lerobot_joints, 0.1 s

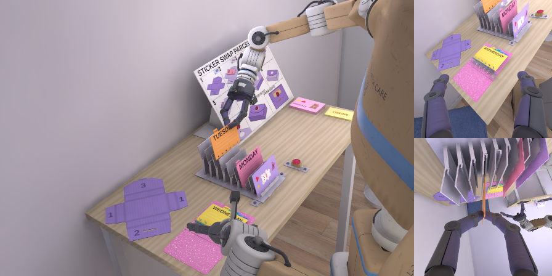R joints 37 65 -48 69 -58 37 -54, 412 -374 163, 32 76 -57, -83 51 22, 0, tips 0 -5 145, 0 7 146. L joints 26 21 -38 91 -53 -21 108, 406 16 121, 27 -75 -60, -96 -18 -21, 126, tips 0 75 146, 0 -74 147. Torso joints 609. Base. Camera 293 706 820, 15 -83 -54, -99 -11 -10
{"right_j1.pos": 37.2, "right_j2.pos": 64.7, "right_j3.pos": -47.7, "right_j4.pos": 69.2, "right_j5.pos": -57.7, "right_j6.pos": 37.1, "right_j7.pos": -53.9, "right_grip.pos": 0, "right_thumb_x.pos": 0.0, "right_thumb_y.pos": -5.0, "right_thumb_z.pos": 145.2, "right_index_x.pos": 0.0, "right_index_y.pos": 7.0, "right_index_z.pos": 146.0, "left_j1.pos": 25.5, "left_j2.pos": 20.8, "left_j3.pos": -38.2, "left_j4.pos": 91.1, "left_j5.pos": -52.7, "left_j6.pos": -21.2, "left_j7.pos": 107.7, "left_grip.pos": 100, "left_thumb_x.pos": 0.0, "left_thumb_y.pos": 74.6, "left_thumb_z.pos": 146.0, "left_index_x.pos": 0.0, "left_index_y.pos": -74.1, "left_index_z.pos": 146.5, "t1.pos": 608.6, "forward.pos": 0.0, "left.pos": 0.0, "turn_left.pos": 0.0}

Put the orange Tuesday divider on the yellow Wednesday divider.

{"right_j1.pos": 32.4, "right_j2.pos": 66.5, "right_j3.pos": -40.9, "right_j4.pos": 70.5, "right_j5.pos": -55.2, "right_j6.pos": 43.4, "right_j7.pos": -49.8, "right_grip.pos": 0, "right_thumb_x.pos": 0.0, "right_thumb_y.pos": 8.4, "right_thumb_z.pos": 137.9, "right_index_x.pos": 0.0, "right_index_y.pos": -14.0, "right_index_z.pos": 134.6, "left_j1.pos": 25.5, "left_j2.pos": 20.8, "left_j3.pos": -38.2, "left_j4.pos": 91.2, "left_j5.pos": -52.7, "left_j6.pos": -21.3, "left_j7.pos": 107.7, "left_grip.pos": 100, "left_thumb_x.pos": 0.0, "left_thumb_y.pos": 74.6, "left_thumb_z.pos": 146.0, "left_index_x.pos": 0.0, "left_index_y.pos": -74.1, "left_index_z.pos": 146.5, "t1.pos": 608.6, "forward.pos": -0.1, "left.pos": -0.1, "turn_left.pos": 0.0}
